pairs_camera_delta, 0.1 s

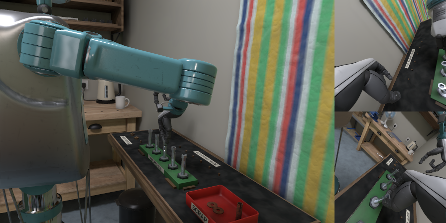R -8 105 959, -2 98 20, -41 -19 89, 4, tips 15 32 124, 16 58 125, 6 44 69. L -14 -28 1163, -4 98 21, -100 -6 8, 25, tips 15 -19 124, 15 -74 126, 6 -44 74. Base. Camera 422, 4 -98 -21

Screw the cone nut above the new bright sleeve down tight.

R: position x=+0 y=+0 z=+0 rotation rx=-0.3 ry=+19.0 rz=+4.3 grip=-4 thumb thumb_x=+2 thumb_y=+10 thumb_z=-3 index index_x=+1 index_y=-9 index_z=-3 middle middle_x=+0 middle_y=+0 middle_z=-3 | L: position x=+0 y=+0 z=+0 grip=-1 thumb thumb_x=+1 thumb_y=+0 thumb_z=+0 index index_x=+0 index_y=+0 index_z=+0 middle middle_x=+0 middle_y=+0 middle_z=+0 | base forward=+0 left=+0 turn_left=+0.0
